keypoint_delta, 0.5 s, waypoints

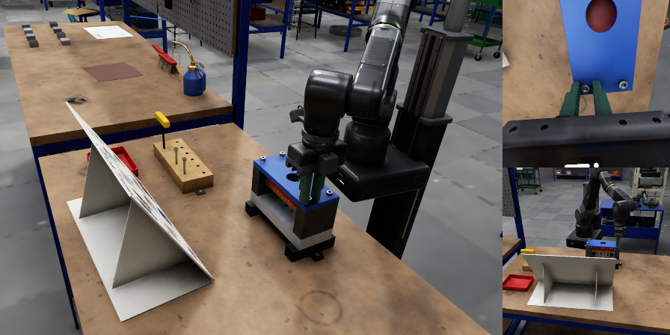R 150 463 678, 0 100 0, 87 -1 50, 19. Base. Camera 624, 3 51 86, 100 -6 0

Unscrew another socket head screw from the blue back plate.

R499499500508500511494500489 B500500500
